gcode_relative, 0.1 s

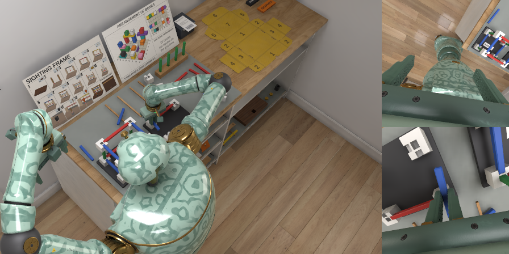R 297 -431 103, 1 0 -100, 44 90 0, 11. L 326 123 556, -1 0 -100, 0 -100 0, 110. Base. Camera -213 461 1612, 19 -53 -83, -89 -45 9

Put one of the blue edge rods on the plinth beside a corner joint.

T1 G91 G1 X-9.6 Y-1.2 Z-5.7 A-0.1 B-0.4 C3.2 S0.0
